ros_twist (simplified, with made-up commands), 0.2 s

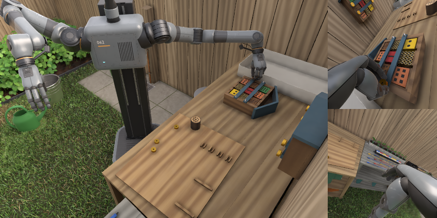R 451 -261 353, 0 1 -100, 94 34 1, 96, tips 17 -13 122, 29 106 123, 6 107 125, -18 107 121. L 54 772 99, 0 -1 -100, -99 -12 0, 15, tips 16 -30 123, 25 -61 124, 6 -63 124, -13 -42 57. Base. Camera 1196 232 946, -73 -1 -68, 3 100 -5

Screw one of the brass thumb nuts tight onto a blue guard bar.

right_twist: {linear: {x: 0.000, y: 0.000, z: 0.000}, angular: {x: 0.00, y: 0.00, z: 0.00}}
right_gripper: {position: 0.096}
right_thumb: {thumb_x: 0.000, thumb_y: 0.000, thumb_z: 0.000}
right_index: {index_x: 0.000, index_y: 0.000, index_z: 0.000}
right_middle: {middle_x: 0.000, middle_y: 0.000, middle_z: 0.000}
right_ring: {ring_x: 0.000, ring_y: 0.000, ring_z: 0.000}
left_twist: {linear: {x: -0.004, y: 0.008, z: 0.005}, angular: {x: 0.05, y: -0.03, z: -1.47}}
left_gripper: {position: 0.000}
left_thumb: {thumb_x: 0.000, thumb_y: 0.000, thumb_z: 0.000}
left_index: {index_x: 0.000, index_y: 0.000, index_z: 0.000}
left_middle: {middle_x: 0.000, middle_y: 0.000, middle_z: 0.000}
left_ring: {ring_x: 0.000, ring_y: 0.000, ring_z: 0.000}
cmd_vel: {linear: {x: 0.000, y: 0.000}, angular: {z: 0.00}}
